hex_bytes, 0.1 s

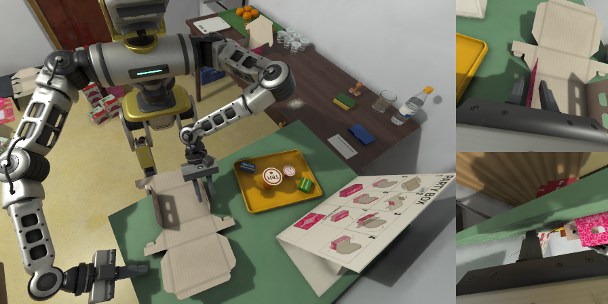R -187 704 78, 84 50 19, -23 0 97, 0. L -24 685 291, 24 71 -67, -94 0 -34, 30. Base. Camera 1570, 6 82 56, 100 -7 0

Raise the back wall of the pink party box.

800800800800800800FFF8037FF7B2800800800B95800800800
